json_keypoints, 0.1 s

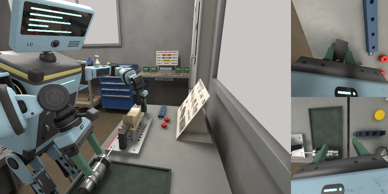R 479 -328 191, 38 6 -92, 18 -98 1, 78. L 445 442 72, 13 28 -95, 91 -42 0, 30. Base. Camera 714 -667 508, -21 93 -32, 98 21 -2
{"right": {"points": [433.7, -335.9, 301.7, 470.6, -280.2, 190.6, 488.4, -376.5, 191.5]}, "left": {"points": [430.1, 408.1, 186.0, 468.0, 431.1, 71.8, 422.7, 452.0, 71.8]}, "base": [0.0, 0.0, 0.000]}

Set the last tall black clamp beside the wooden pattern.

{"right": {"points": [433.2, -336.3, 301.9, 470.2, -280.6, 190.9, 488.0, -376.9, 191.7]}, "left": {"points": [432.7, 390.6, 218.6, 455.3, 421.3, 104.4, 436.7, 428.6, 104.4]}, "base": [0.1, 0.0, 0.000]}
